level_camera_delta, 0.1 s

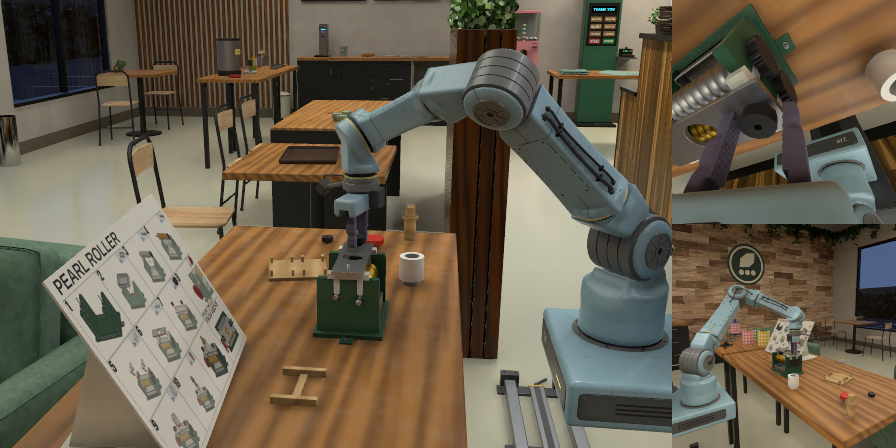R 48 406 1347, 2 100 -1, 44 0 90, 39. Base. Camera 547, 0 27 96, 100 0 0

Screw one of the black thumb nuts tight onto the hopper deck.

R492500502499444500500 B500500500
